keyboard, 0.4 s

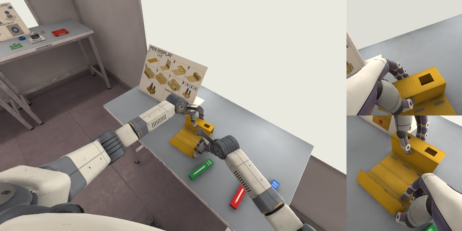R 108 689 373, -51 86 -9, 29 26 92, 18, tips 14 20 126, 15 63 125, 7 44 73, -10 41 65, -21 39 59. L 133 647 523, 27 95 -17, -56 1 -83, 41, tips 14 -18 124, 24 -73 125, 6 -74 125, -10 -43 56, -22 -42 51. Camera 1559, 0 75 66, 100 0 0

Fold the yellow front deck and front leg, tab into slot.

R> d3 f2 w3 i11 q1 l3 x13 index 0 1 0 middle 0 0 1 ring 0 1 1 L> x15 thumb 1 0 0
